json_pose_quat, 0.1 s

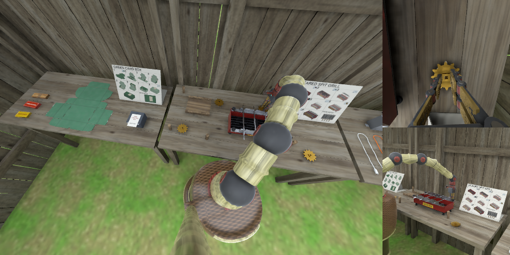R 577 -564 34, 0 0 -100, 97 -26 1, 22. Base. Camera 42 172 918, 46 -8 -88, -18 -98 0
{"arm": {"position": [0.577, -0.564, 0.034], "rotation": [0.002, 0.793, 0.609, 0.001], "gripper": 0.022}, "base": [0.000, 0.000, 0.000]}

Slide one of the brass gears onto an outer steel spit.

{"arm": {"position": [0.578, -0.564, 0.052], "gripper": 0.000}}
